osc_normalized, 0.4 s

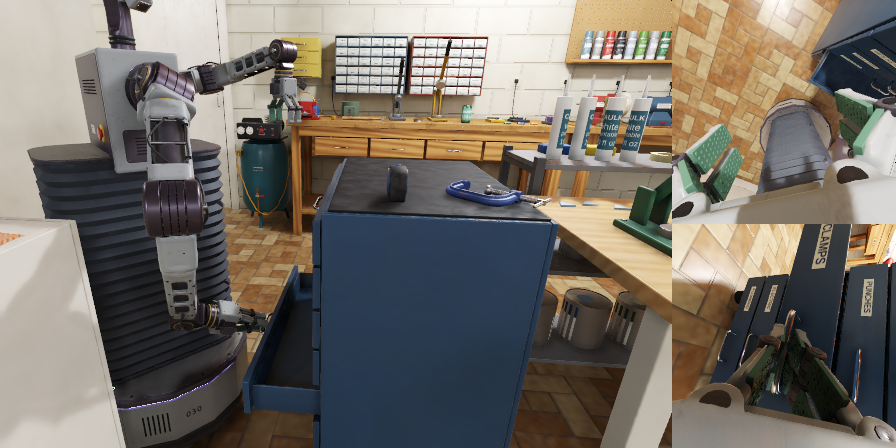R 204 -358 430, 89 -11 -44, 37 -37 85, 10. L 505 -53 986, 0 0 -100, 0 -100 0, 112. Camera -257 -1249 1091, 61 72 -33, 77 -64 2

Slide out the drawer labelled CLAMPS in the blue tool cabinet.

[-0.352, 0.360, 0.001, 0.000, 0.000, 0.000, 1.00, 0.000, 0.000, 0.000, 0.000, 0.000, 0.000, -1.00]
